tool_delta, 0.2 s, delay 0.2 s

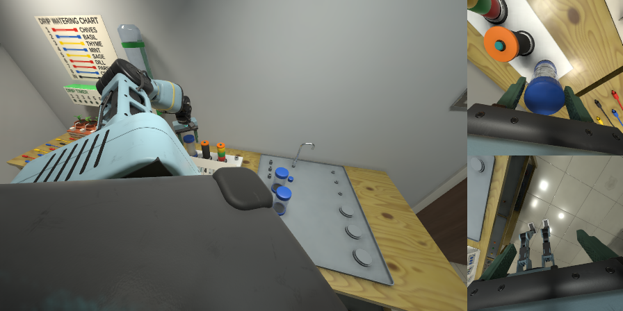R 292 259 -139, 0 100 0, 41 0 -91, 110. L -237 471 694, 2 100 0, -91 2 -41, 68. Base. Head 66 39. Camera 608, 0 63 77, 100 0 0

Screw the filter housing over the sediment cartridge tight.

R500500500 L500500499500499406500 B500500500
